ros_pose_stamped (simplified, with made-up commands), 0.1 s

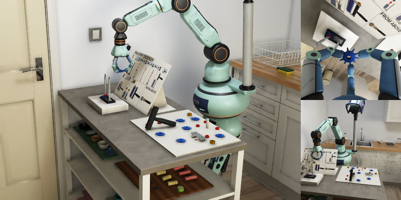R 545 -114 1080, -1 0 -100, -5 100 0, 40, tips 0 -28 133, 24 14 132, -24 14 132. Base. Camera 1498 1942 1717, -46 -82 -33, -88 48 1
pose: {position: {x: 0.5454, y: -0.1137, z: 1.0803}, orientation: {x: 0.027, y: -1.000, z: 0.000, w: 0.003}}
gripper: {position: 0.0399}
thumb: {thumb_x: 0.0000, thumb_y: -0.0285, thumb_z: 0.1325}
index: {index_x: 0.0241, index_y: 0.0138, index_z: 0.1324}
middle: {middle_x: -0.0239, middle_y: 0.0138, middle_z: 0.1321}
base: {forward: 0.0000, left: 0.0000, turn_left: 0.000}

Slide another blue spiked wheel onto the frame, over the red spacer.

pose: {position: {x: 0.5720, y: -0.1574, z: 1.0827}, orientation: {x: 0.009, y: -1.000, z: 0.001, w: 0.001}}
gripper: {position: 0.0252}
thumb: {thumb_x: 0.0000, thumb_y: -0.0232, thumb_z: 0.1299}
index: {index_x: 0.0167, index_y: 0.0095, index_z: 0.1285}
middle: {middle_x: -0.0164, middle_y: 0.0095, middle_z: 0.1283}
